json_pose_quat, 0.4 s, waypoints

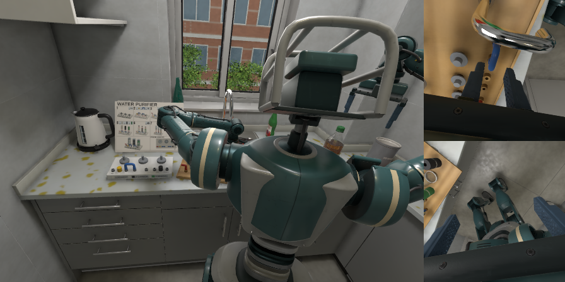R 281 -249 459, 0 0 -100, -47 -88 0, 110. L 382 219 98, -4 21 -98, -99 -16 0, 30. Base. Camera -428 116 686, 85 17 -50, 24 -97 7
{"right": {"position": [0.281, -0.249, 0.459], "rotation": [0.002, -0.970, 0.243, -0.001], "gripper": 0.110}, "left": {"position": [0.382, 0.219, 0.098], "rotation": [0.070, -0.757, 0.644, 0.084], "gripper": 0.030}, "base": [0.000, 0.000, 0.000]}

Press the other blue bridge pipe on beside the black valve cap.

{"left": {"position": [0.383, 0.221, 0.085], "rotation": [0.070, -0.751, 0.653, 0.077]}}
